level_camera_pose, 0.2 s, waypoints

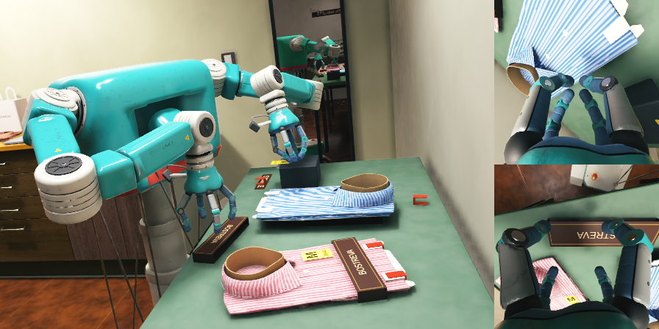R -135 376 931, 0 100 1, 92 0 38, 88, tips 0 -51 123, 50 0 123, 0 50 123, -50 0 123. L 85 316 1156, 22 93 -30, -95 28 17, 15, tips 0 14 123, 14 0 123, 0 -14 123, -14 0 123. Base. Camera 1302, -4 27 96, 99 13 0
R466594483500600501592500538088t500500500i500500500m500500500r500500500 L521579539522593470405528517015t500500500i500500500m500500500r500500500 B500500500

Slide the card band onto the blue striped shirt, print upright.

R466598482499600500592501538088i501500500m500501500r499500500
